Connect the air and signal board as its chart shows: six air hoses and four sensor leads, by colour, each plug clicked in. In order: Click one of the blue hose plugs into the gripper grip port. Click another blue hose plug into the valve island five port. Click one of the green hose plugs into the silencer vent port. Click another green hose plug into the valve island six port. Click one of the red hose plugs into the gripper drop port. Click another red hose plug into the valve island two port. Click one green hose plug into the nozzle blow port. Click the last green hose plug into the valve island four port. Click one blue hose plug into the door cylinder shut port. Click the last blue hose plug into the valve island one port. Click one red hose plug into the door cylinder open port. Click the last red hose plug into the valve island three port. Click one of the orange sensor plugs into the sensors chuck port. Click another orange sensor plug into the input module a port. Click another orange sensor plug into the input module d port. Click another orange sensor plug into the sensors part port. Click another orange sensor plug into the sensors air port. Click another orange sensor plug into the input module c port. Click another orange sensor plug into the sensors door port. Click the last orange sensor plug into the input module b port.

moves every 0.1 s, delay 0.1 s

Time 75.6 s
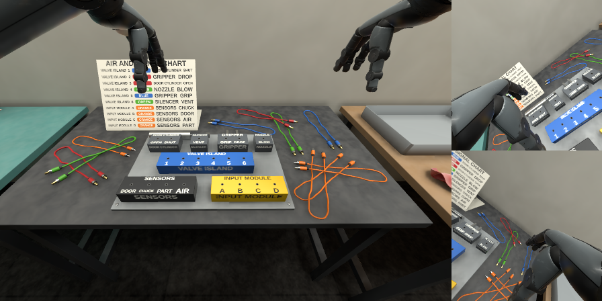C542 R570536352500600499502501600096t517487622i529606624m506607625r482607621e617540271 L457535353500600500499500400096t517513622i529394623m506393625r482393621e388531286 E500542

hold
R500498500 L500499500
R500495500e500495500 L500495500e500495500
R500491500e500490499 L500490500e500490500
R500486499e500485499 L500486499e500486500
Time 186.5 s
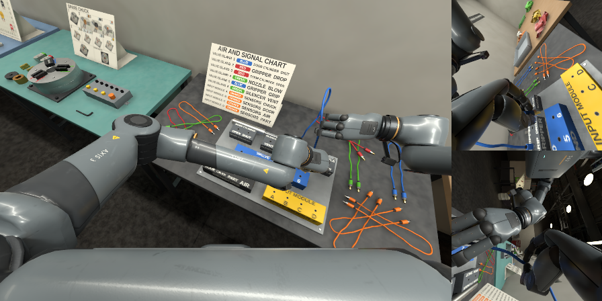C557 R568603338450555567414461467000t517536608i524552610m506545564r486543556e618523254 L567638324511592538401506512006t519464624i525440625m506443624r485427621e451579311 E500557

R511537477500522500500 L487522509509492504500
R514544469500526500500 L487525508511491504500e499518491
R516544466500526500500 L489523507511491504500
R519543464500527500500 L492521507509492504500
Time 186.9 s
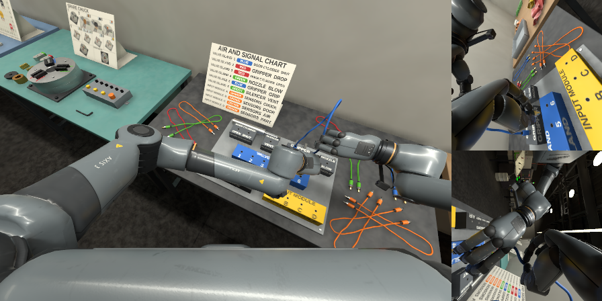C557 R573615331469554578408461490000t517536608i524552609m506545564r486543556e624537235 L562645327503588548400501504006t519464624i525440625m506444624r485426621e450585308 E500557

R520540466500526500500 L494520506507494504500
R515532476499517499500 L494517505505496502500
R509523488i499486492 L495513505502497500500
R506517495 L496510507
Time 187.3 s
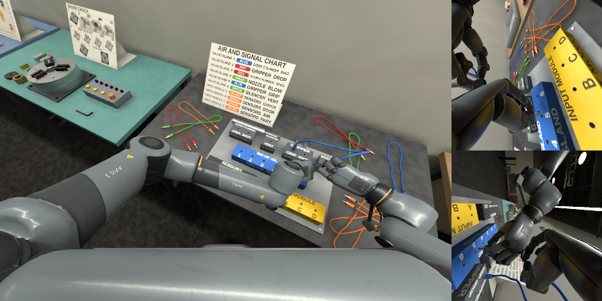C557 R580630320496553585411460521000t519540606i525561614m506545564r486543556e620556209 L560654328492580559400494495006t519464624i525440625m506444624r485426621e454591304 E500557

R505513497 L497507508
R505509497 L496504506
hold
hold
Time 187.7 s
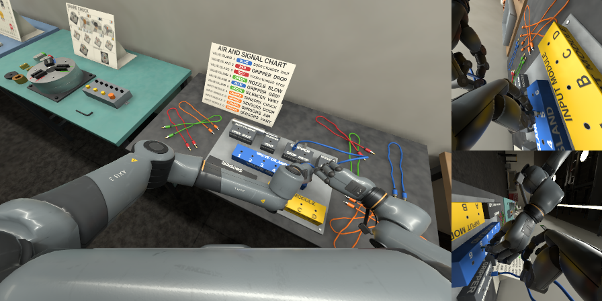C557 R580634319497553585411460522000t519541606i525561614m506545564r486543556e619559208 L560657328490579561400492495006t519464624i525440625m506444624r485426621e455592302 E500557

hold
hold
L494501511492498495500
L493502514488499493500
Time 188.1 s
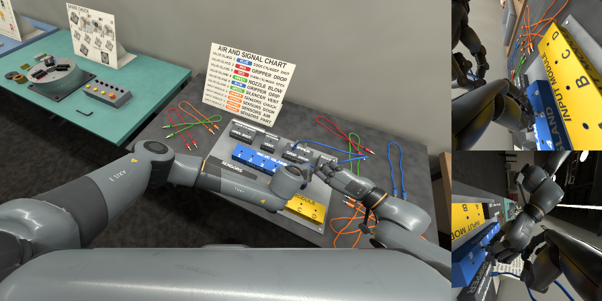C557 R580634319497553584411460522000t519541606i525561614m506545564r486543556e619559209 L560657328490579561400492495006t519464624i525440625m506444624r485426621e455592302 E500557

L493502513490499494500
hold
Rt499502499
hold
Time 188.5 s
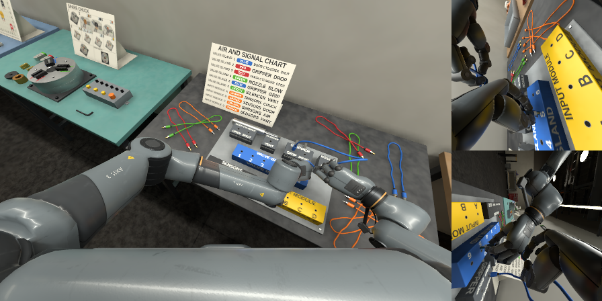C557 R580634320497553585411460522000t519541606i525563616m506545564r486543556e620559209 L560657330493583555400494496006t519464624i525440624m506444624r485426621e454591304 E500557

L493502510
Ri498481488 L493501511
L493499512
L493499514496497496500
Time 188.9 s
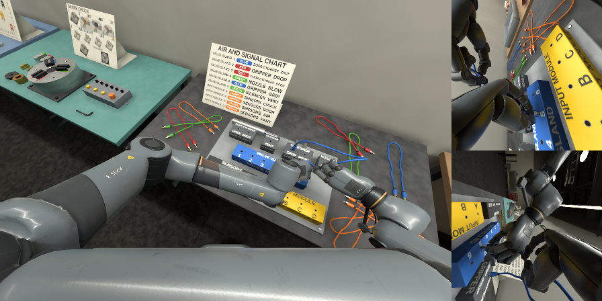C557 R580634320497553585411460522000t519542606i525564616m506545564r486543556e619559209 L560657330493583555400494496006t519464624i525440624m506444624r485426621e454591304 E500557

L494500515
L494501514
hold
L494503512
